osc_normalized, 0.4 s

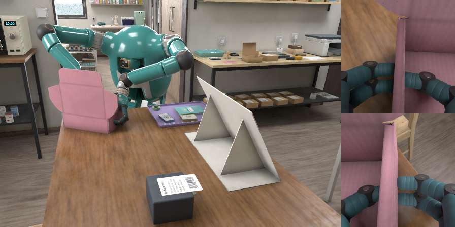R 585 -161 15, 67 -2 -75, -3 -100 0, 4, tips 0 -16 130, 12 6 129, -12 5 129. L 600 69 25, 70 -3 -71, -6 -100 -2, 5, tips 0 12 127, 12 -10 129, -12 -10 129. Base. Camera 1648 544 545, -91 -18 -38, -20 98 2

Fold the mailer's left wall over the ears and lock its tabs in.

[0.000, 0.000, 0.000, 0.000, 0.000, 0.000, 1.00, 0.000, 0.000, 0.000, 0.000, 0.000, 0.000, 0.000, 0.000, 0.000, 0.002, -0.001, -0.036, 0.000, 0.000, 0.000, 1.00, 0.000, 0.013, 0.011, 0.000, -0.007, 0.006, 0.000, -0.007, 0.007, 0.000, 0.000, 0.000]
